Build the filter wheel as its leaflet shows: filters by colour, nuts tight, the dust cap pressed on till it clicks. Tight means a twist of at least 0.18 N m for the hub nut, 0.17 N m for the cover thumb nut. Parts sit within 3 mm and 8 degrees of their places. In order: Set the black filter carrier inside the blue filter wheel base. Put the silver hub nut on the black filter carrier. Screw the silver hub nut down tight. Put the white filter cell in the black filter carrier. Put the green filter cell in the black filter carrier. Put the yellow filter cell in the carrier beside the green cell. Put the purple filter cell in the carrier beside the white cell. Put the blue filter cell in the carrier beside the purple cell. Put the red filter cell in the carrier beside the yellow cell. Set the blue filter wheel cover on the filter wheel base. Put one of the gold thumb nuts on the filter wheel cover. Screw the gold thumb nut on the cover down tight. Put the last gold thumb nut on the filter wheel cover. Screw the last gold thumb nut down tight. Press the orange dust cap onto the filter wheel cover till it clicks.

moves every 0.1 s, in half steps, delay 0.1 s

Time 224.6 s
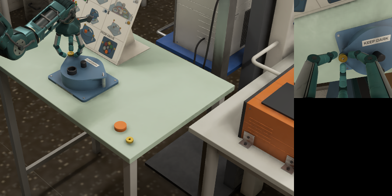C538 R426753651500600501504501400034t500475652i522513652m478513652e391701577

R515458469518502482500t500499500
R528468449524502477500
R537480435525502473500
R543492426525502471500
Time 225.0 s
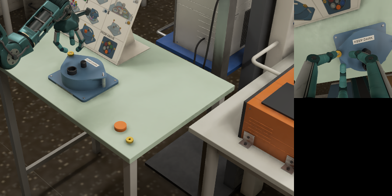C538 R430745644513598514504514401036t500474652i523513652m477513652e385707564

R547500420525502471500
R552506415523502470500
R555508412522504468500
R555508410519504469500
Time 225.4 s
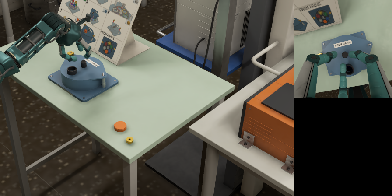C538 R441745628534589531508530405036t500474652i523513652m477513652e374711547

R556508406515504471500
R558510404508506473500
R558512406501506478500
R558514406495506485500
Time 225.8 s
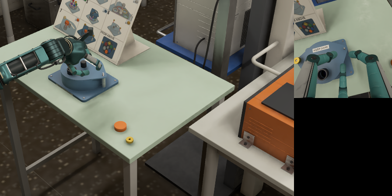C538 R453746608551577537511537408036t500474652i523513652m477513652e366711542

R558516406492506492500
R556516408487506501500
R556518408483506511500
R556518406479506520500
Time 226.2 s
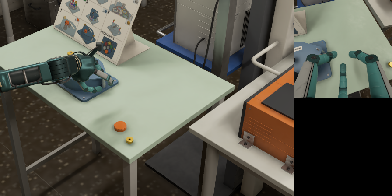C538 R465749589555577531509531405036t500474652i523513652m477513652e371711544

R555516404478506526500
R552514407477504530500
R549512411478504532500
R546510416482504535500
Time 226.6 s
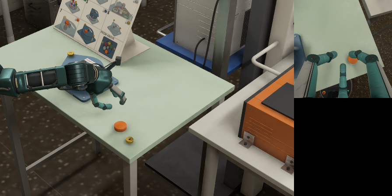C538 R476753569540590517502518402036t500474652i523513652m477513652e389709543

R543512419483504537500
R539516427483502537500
R535520436486502536500
R527526453489502530500
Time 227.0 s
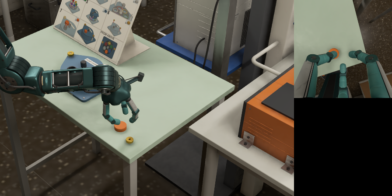C538 R483757552516599506497506400036t500474652i523513652m477513652e411701539

R517530469491500523500
R508526483495500515500
R501518494496500509500
hold
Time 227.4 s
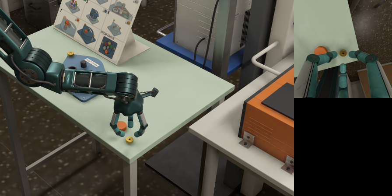C538 R486762546500600501496501400036t500474652i523513652m477513652e421694537

hold
hold
R498514500
R498526500500502498500
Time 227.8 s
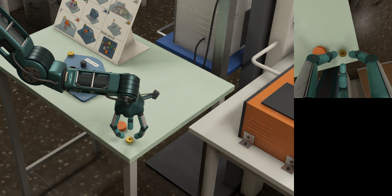C538 R486763546500600500496499400036t500474652i523513652m477513652e421694537

R498532500
R498530500t500502500i498499500m502499500
R500522500t500503499i496498498m504498498
R500514500t500502500i498499500m502499500
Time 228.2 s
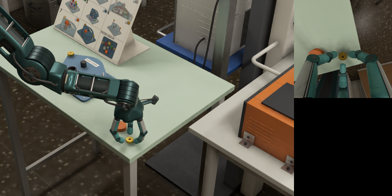C538 R486770546500600500495500400034t500475652i522513652m478513652e422694537

Rt500503499i496498499m504498499
Rt500507498i491495497m509495497
Rt500501500i499500500m501500500
Rt500505499i494496498m506496498
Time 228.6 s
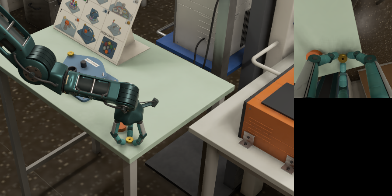C538 R486771546500600500495500400022t500479651i516510651m484509650e422693537

Rt500513495i485491492m515491492
Rt500521489i475486483m525486483
Rm523487484
Ri477487485
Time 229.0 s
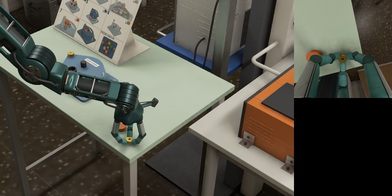C538 R486771546500600500495500400018t500482651i515509650m486508650e422693537

Rm522487485
Rt500518490
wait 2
R500482500500498500500
R499462504500496498500
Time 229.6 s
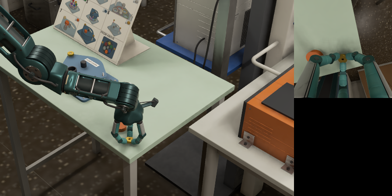C538 R486770546500600500495500400018t500482650i515509650m486508650e422694537

R495454515502490490500
R485458531504484484500
R476470550502478480500
R473482566503474478500
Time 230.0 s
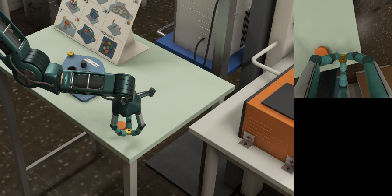C538 R484761550509600502504501400018t500482650i515509650m486508650e413700540

R471488575503472478500
R470486579503472478500
R469482581501470478500
R469476585500468482500
